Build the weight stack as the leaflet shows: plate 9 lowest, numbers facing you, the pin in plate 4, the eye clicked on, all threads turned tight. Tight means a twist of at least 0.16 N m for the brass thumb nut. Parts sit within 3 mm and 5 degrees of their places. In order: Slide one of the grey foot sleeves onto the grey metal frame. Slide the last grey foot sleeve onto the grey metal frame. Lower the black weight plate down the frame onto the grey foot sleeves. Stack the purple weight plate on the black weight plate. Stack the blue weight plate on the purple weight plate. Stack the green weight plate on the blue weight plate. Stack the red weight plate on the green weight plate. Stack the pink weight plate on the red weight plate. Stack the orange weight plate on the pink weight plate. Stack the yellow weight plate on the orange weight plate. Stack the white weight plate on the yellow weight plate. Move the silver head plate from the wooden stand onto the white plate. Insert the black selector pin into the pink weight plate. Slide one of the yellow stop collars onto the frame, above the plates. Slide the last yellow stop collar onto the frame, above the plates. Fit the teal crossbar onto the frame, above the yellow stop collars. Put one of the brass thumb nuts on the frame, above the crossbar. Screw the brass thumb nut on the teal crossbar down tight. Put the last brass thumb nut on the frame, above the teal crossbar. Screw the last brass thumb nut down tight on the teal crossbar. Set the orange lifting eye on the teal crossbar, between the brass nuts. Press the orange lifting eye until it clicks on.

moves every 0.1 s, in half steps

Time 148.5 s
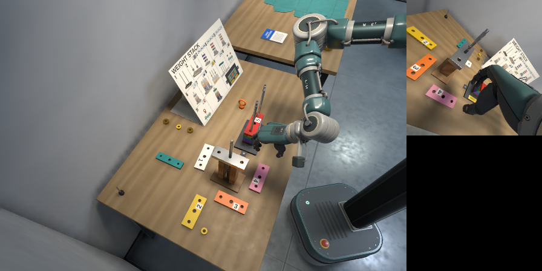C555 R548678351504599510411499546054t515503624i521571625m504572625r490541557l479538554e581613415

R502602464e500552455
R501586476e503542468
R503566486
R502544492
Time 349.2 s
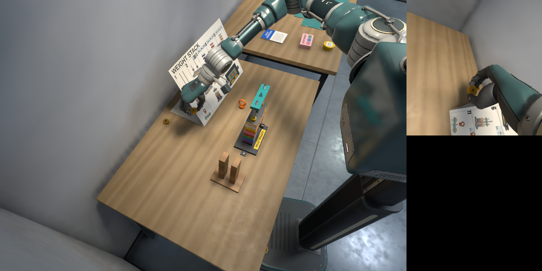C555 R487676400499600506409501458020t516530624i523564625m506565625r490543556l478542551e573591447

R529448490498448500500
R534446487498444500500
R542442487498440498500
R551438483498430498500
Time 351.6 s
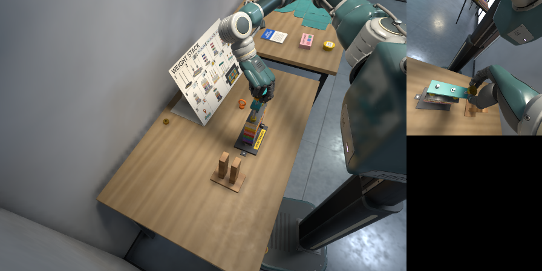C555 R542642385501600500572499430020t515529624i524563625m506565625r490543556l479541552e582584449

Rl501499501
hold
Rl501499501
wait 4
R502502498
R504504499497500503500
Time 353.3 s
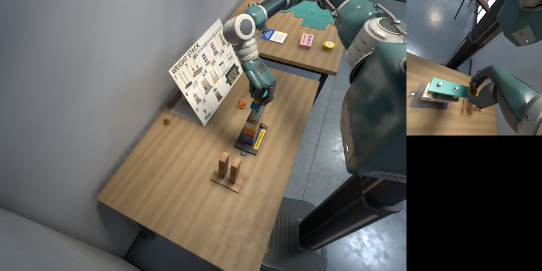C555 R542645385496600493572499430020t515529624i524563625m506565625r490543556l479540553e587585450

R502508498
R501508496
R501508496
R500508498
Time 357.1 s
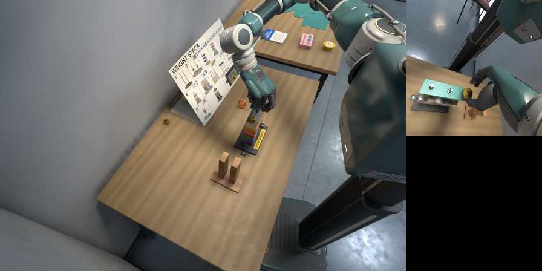C555 R543647381501600500573499431036t510519625i524570625m507571625r490540566l478539560e580586449

R541500529t503504499
R524500532t507508499
R498500534t506511499
R475500529t502503500
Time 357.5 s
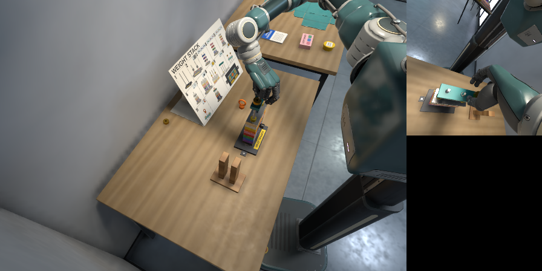C555 R546647389501600500572499431030t516525624i524570625m507571625r490540566l478539560e589586450

R467500517t500499501
R472500498
R477500483
R473500474t499499500m498494499
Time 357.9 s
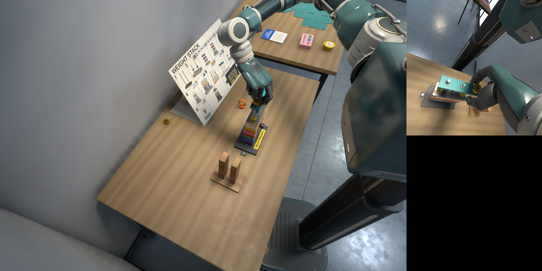C555 R541648389502600500573499431036t516524625i524570625m508579627r490540566l478539560e584586449

R468498470m498491498e465492492
R463498473m498488497e461492491
R465500474i498494500m499490497e467498493
R505502466i497488499m500497499e494498499
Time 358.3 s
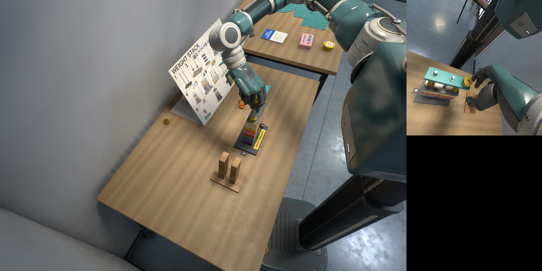C555 R535648383501600500573499431033t515523625i524575626m506567624r490540566l478539560e575585447

R549500462i498488499m500502501
R555498483i499496499m501504501
R538498513i500501500
R531500525t501501500i501503500
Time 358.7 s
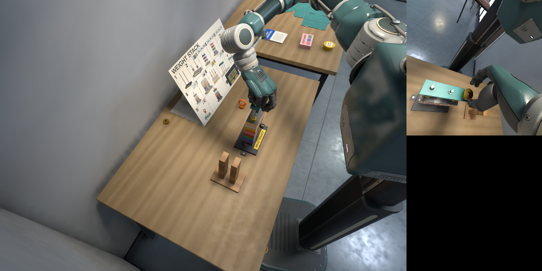C555 R544648382500600500573500431036t509518625i523569625m507570625r490540566l478539560e580586449

R535500528t506504500
R524500532t508508499
R500500535t507510499
R477500530t502503499
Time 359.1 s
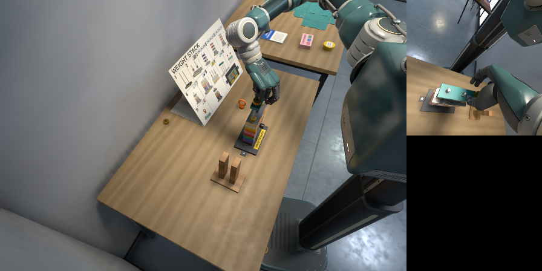C555 R546648389501600500572499431031t517525624i524570625m507571625r490540566l478539560e589586450

R467500517t499499500
R472500498
R475498482
R474498472m498494499
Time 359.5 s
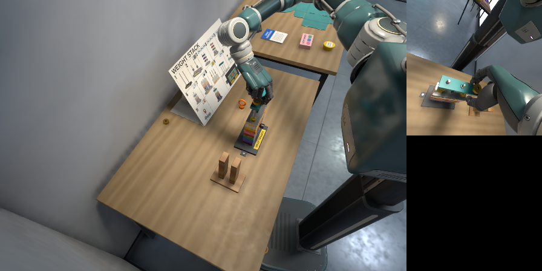C555 R541648389502600500573499431036t516524624i524570625m508579627r490540566l478539560e584586449

R468500468m497491498
R463500473m498488498
R464500476t499500500m499491498e465492490
R505500466i497489499m500498499e492490498
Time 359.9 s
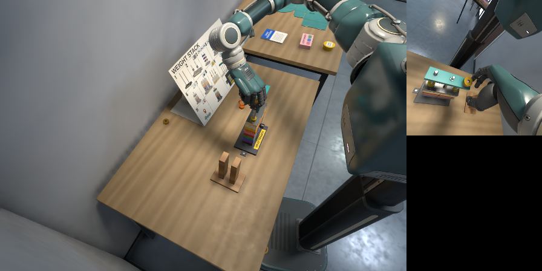C555 R535648383501600500573499431033t515523624i525576626m505567624r490540566l478539560e575586447

R547500461i498488499m501502501
R555498483i499495500m501503501
R538498513i500501500
R531500525m500501500
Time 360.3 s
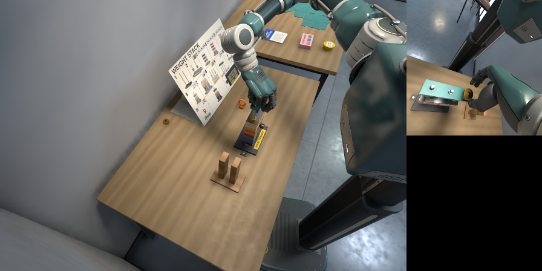C555 R543648382500600500573500431036t509519624i523569625m506570625r490540566l478539560e580585449

R535500526t506503500m500501500
R524500532t509507500
R500498537t507510500
R477498530t502504500
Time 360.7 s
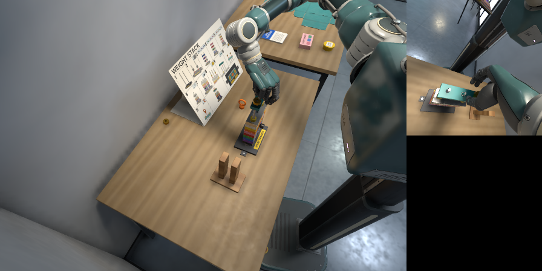C555 R546648389501600500572499431031t517525624i523570625m506571625r490540566l478539560e589586450

R467500517t499500500
R472502498t498498500
R475500482
R474500472m499494499
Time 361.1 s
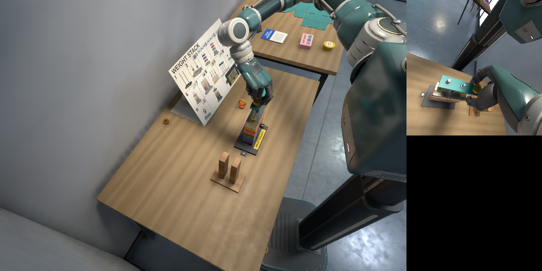C555 R541648389501600500573499431037t515523624i523570625m508579627r490540566l478539560e584586449

R468500468m498490498
R465500464i500499500m498488497e459494491
R465500462m499490497e456494488
R479498475i498491499m500498500e473498492
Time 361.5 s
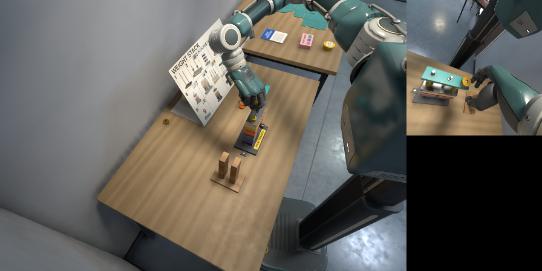C555 R534648381501600500573499431031t515523624i524572625m506566624r490540566l478539560e574585447

Rm501503501e498500500
R505498497i500499500
Ri500501500
hold
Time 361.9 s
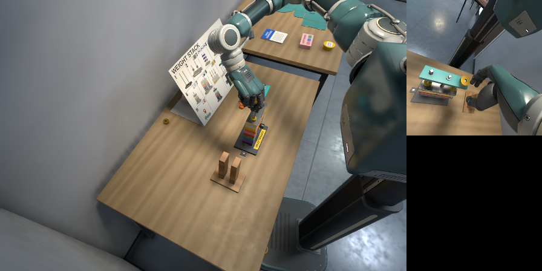C555 R534648381501600500572499431032t515523624i523570625m507570625r490540566l478539560e573585447

Ri500501500m500501500
R516500491
R546500479
R556500486
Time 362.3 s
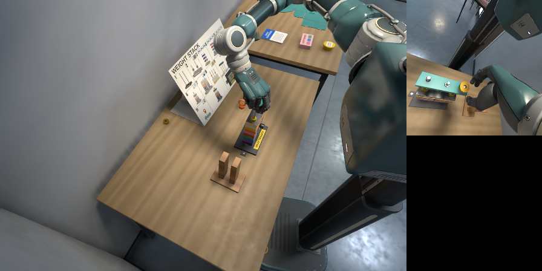C555 R540648379501600500573499431033t515523624i523570625m507571625r490540566l478539560e575586447

R539498509
R527500525
R535500526t504503500
R533500528t506506500
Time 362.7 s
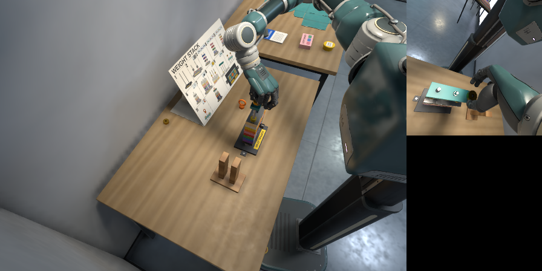C555 R546648384500600500572500431040t512516625i523570625m507571625r490540566l478539560e584586449

R513500534t507509499
R486500534t504508499
R470500526t500501500
R468500507t498499500
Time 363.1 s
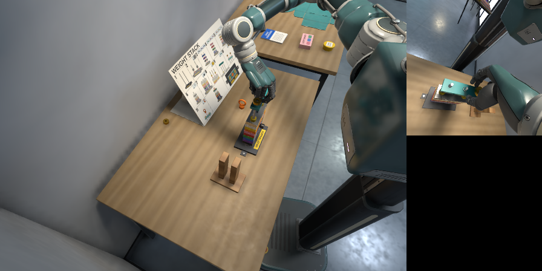C555 R543648391501600499572499431032t517525624i523570625m507572625r490540566l478539560e588587450

R474500488t498498500
R475498476
R472498471m498492499
R465500472m498489498
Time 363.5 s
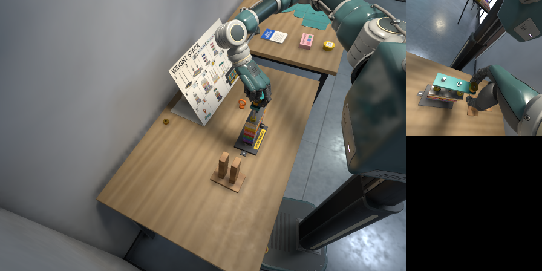C555 R539648386502600500573499432038t515523624i525576626m507576626r490540566l478539560e580587449

R459500474i499496500m498488498
R482500471i498490499m499492498
R531500462i498487498m500501500
R558500470i499491498
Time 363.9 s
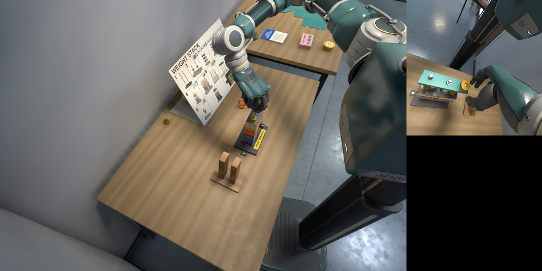C555 R539648380501600500573499431030t515523624i523568625m506568625r490540566l478539560e575587447

R547498500i500499500m501504501
R532498521i501503501
R535500526
R530500529t507505500
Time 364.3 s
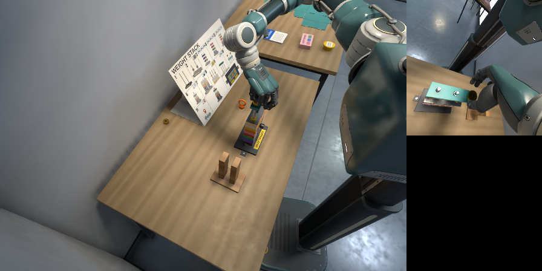C555 R546648384500600500572500431039t511516625i524570625m506570625r490540566l478539560e584587449

R511500533t508509500
R487500532
R472500525t500501500
R470500508t498499500
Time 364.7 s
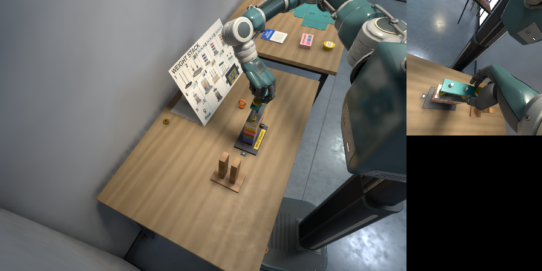C555 R543648391501600499572499431032t517524624i524570625m507572626r490540566l478539560e588588450

R474500488
R475498476
R470498471m498493498
R465500472m498490498
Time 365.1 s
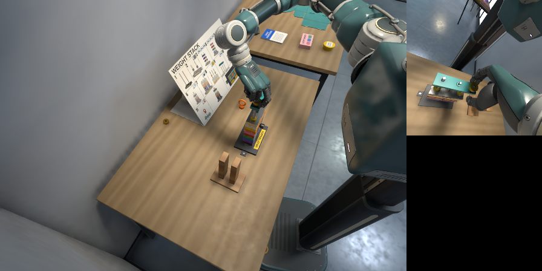C555 R539648386502600500573499432038t515523624i526576626m507575626r490540566l478539560e580588449

R459500474m499489497
R482500471i497491499m499493498
R531500462i497487498m500501500
R557500472i498491498
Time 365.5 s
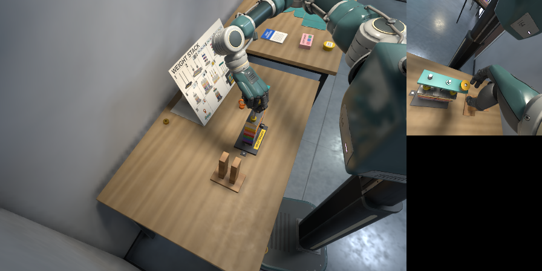C555 R539648380501600500573499431030t515523624i523568625m506568624r490540566l478539560e575588447

R547498500i500499500m501503501
R533498520i501503501
R536500524
R530500529t507505500
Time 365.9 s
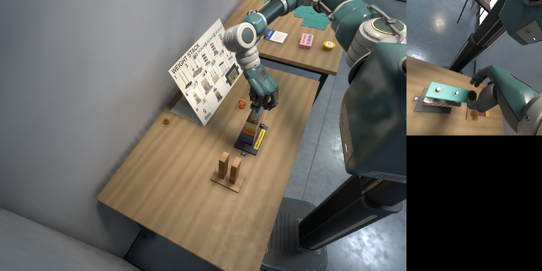C555 R546648384500600500572500431040t511516625i524570625m507570625r490540566l478539560e584589449

R513500536t508509499
R486500534t505508499
R470500524t500502500
R468500507t498499500
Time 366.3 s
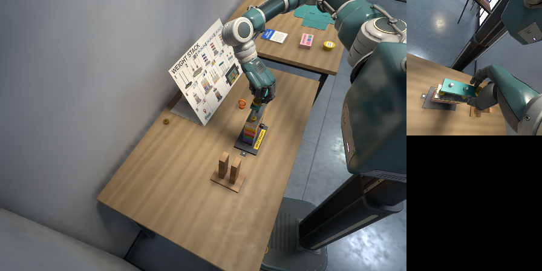C555 R543648391501600499572499431032t517525624i524570625m507572625r490540566l478539560e588589450

R474498488
R475498476t499499500
R472500471m498492499
R469500466m497489498
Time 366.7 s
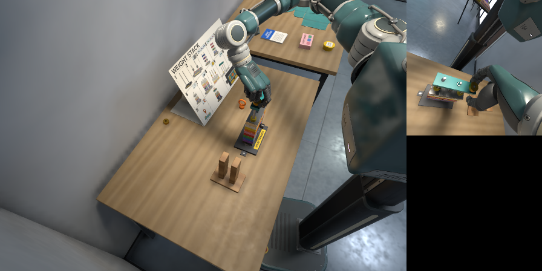C555 R539648386502600500573499432038t515523624i525576626m507575627r490540566l478539560e581589449

R464500461m498489497
R470500467i498492499
R487500483i498491498m501501500
Ri500498499m501503501
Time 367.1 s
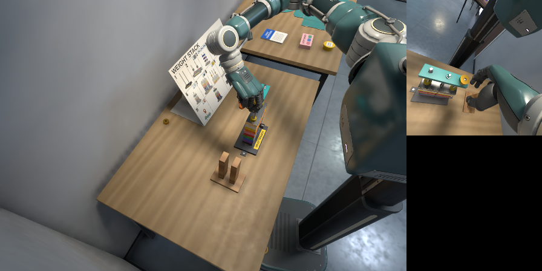C555 R533649381501600500573499431030t515523624i523569625m506568624r490540566l478539560e573590447

Ri500501500m501503501
hold
hold
R528500486
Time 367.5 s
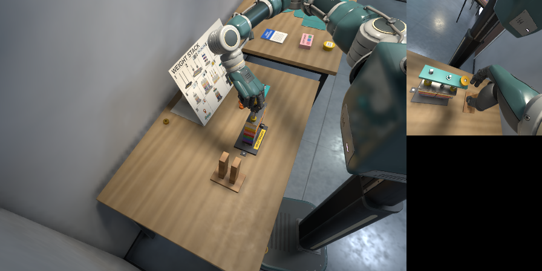C555 R534648381501600500572499431032t515523624i523570625m507570625r490540566l478539560e573590447

R556500478
R552500495
R533498518
R531500527
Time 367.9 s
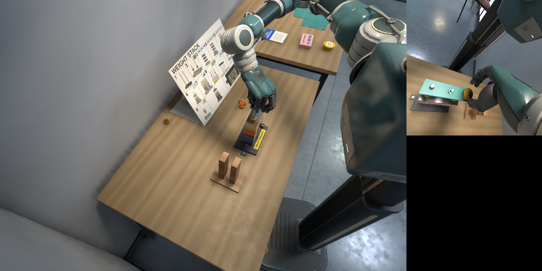C555 R543648381500600500572500431036t509519624i523570625m507570625r490540566l478539560e581590449

R537500529t507503500
R524500532t508507500
R500500535t507509499
R477500530t501503500
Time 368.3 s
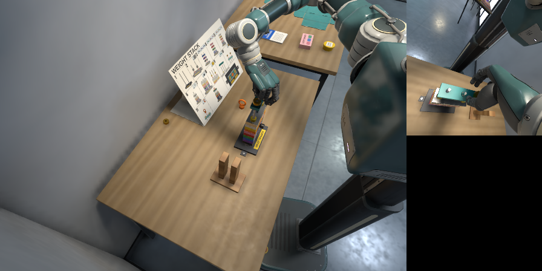C555 R546648389501600500572499431031t517524624i523570625m507570625r490540566l478539560e589589450

R467500517t499500500
R472500498
R475500482t499499500
R474500472t499499500m498494499
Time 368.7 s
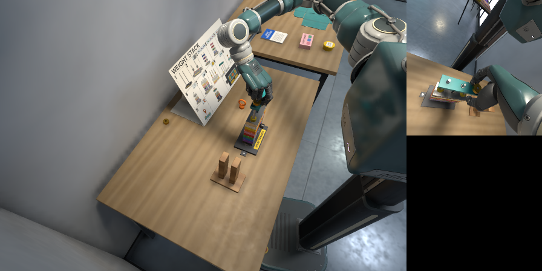C555 R541649389502600500573499431036t516523624i523570625m508578627r490540566l478539560e584590449

R468500470m498491498e464496494
R461500473i500499500m498489497
R464500476i499493500m499491498
R505500466i498488499m500498500
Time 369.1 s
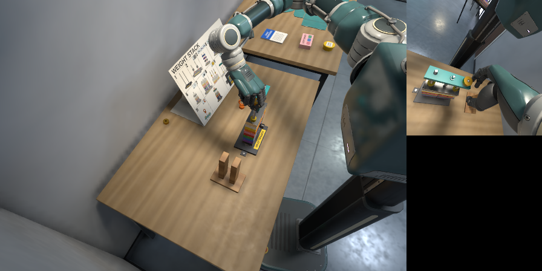C555 R535649383501600500573499431033t515523624i524575626m506567624r490540566l478539560e575590447

R549498462i499489499m501502501
R555498483i500496499m501503501
R538498513i500501500
R531500525i500503500m500501500
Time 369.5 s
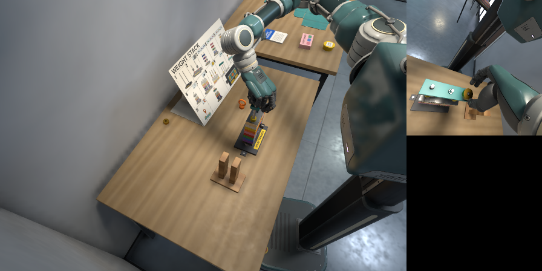C555 R543649381500600500572500431035t509519624i524568625m507570625r490540566l478539560e581590449

R535500528t506503500
R523500534t508507500
R500500535t507510500
R477500530t501504500
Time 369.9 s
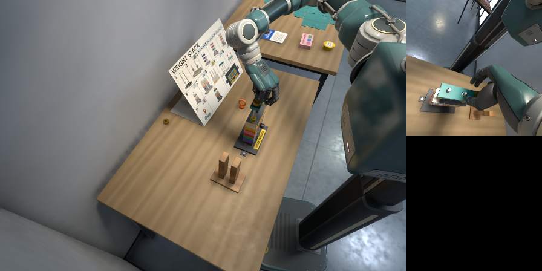C555 R546649389501600500572499431031t517524624i524570625m506570625r490540566l478539560e589590450

R467500517t499500500
R470498497
R476498480
R474498472t499499500e464494494
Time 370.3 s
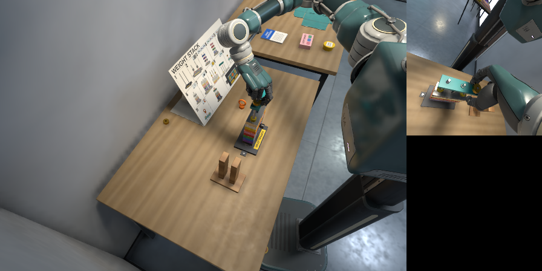C555 R541649389502600500573499431036t516524624i524570625m508578627r490540566l478539560e584590449

R468500470m498491498
R461500473m498489498
R465500474i498493500m499490498
R505500466i498488499m500498499
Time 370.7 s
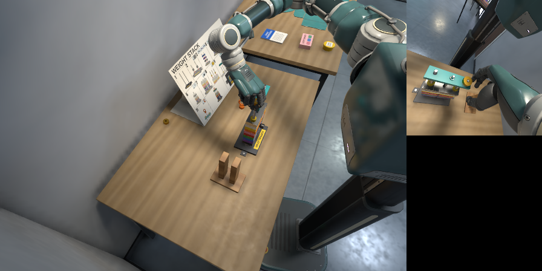C555 R534649382501600500573499431032t515523624i524574626m506567625r490540566l478539560e575590447

R549500462i499489499m500502500
R557498484i500497499m500504501
R538498515i500502500
R531500525
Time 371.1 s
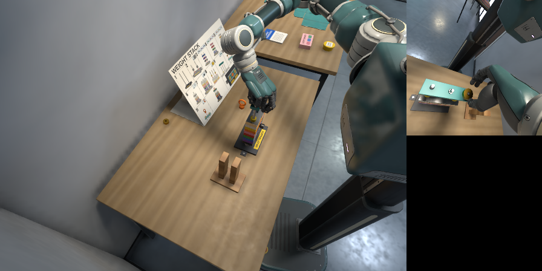C555 R543649382500600500572500431036t509519624i523569625m506570625r490540566l478539560e581590449

R535500526t506503500
R522500531t508507500
R500498537t508511499
R477498530t502504499
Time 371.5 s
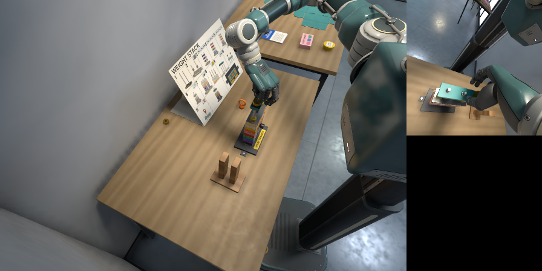C555 R546648389501600500572499431031t517525624i523570625m506570625r490540566l478539560e589589450

R469500518t499500500
R472500498
R475500482
R472500471m499494499
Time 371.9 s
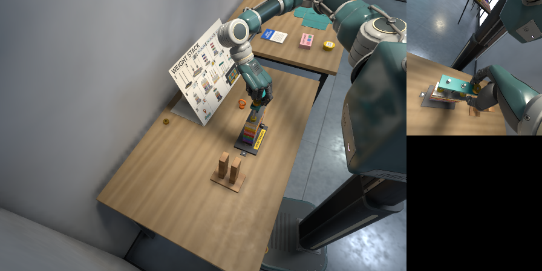C555 R541649389502600500573499431036t516524624i523570625m507579627r490540566l478539560e584590449

R472500469m499490498e468498495
R495498474m499488497e490494498
R517498479m499489497e516496503
R521500488i499495499
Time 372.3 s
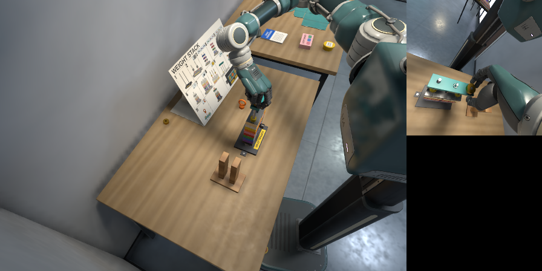C555 R541649384501600500573499431030t516523624i523571625m506566624r490540566l478539560e580590449

Rm500501501
Ri500499500m501504501
Ri500501500m501504501
Rt499503500i500499500m500498500
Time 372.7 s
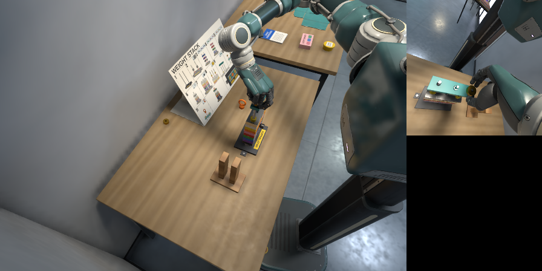C555 R542649384501600500572499431031t516524624i523570625m507569625r490540566l478539560e581590449

Rt499505500i500496500m500496500
Rt500505500m500496500
Rt500505500i500496500m500496500
Rt500499500i500496500m500496500
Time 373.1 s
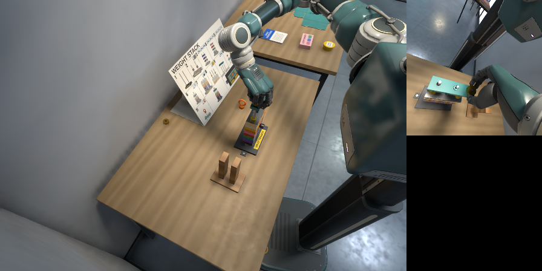C555 R542649384501600500572499431022t515527625i523565625m506564625r490540566l478539560e582590449

R503498497i500496500m500496500
Ri500501500m500495500
Rt502521494i499493498m500493497r500500499l501500499
Rt504536486i498486494m499488493r500500497l501500497
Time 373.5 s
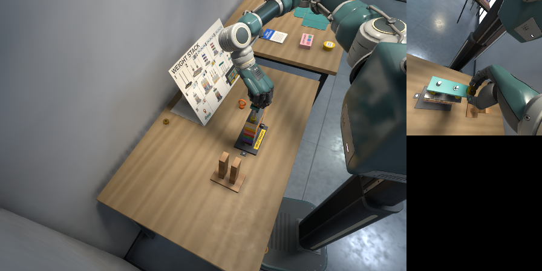C555 R542649384501600500572499431019t514528624i523563625m507561625r490540565l479539559e582590449

Rt504536486i498485495m499487493
Rt505538483i498482494m499484492r500500497l501500497
Ri497482493r500500497
Rt507541479i497480492m499482491r500500497l500500498
